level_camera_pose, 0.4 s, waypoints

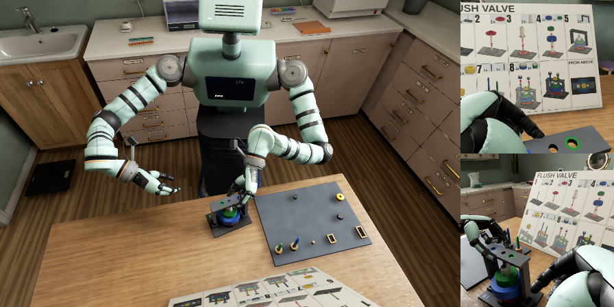R -160 604 391, 62 67 41, 56 0 -83, 18, tips 12 18 104, 13 60 105, 5 37 63. L 12 642 359, -65 71 -27, -39 0 92, 16, tips 10 -19 104, 12 -58 105, 5 -38 53. Base. Camera 772, 1 77 64, 100 -1 0
R460651348562567541556500417018t500500500i500500500m500500500 L503660340435571473461500592016t500500500i500500500m500500500 B500500500

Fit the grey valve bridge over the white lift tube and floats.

Rm500500499 L503662340434570472459499591001t502480494i503520493
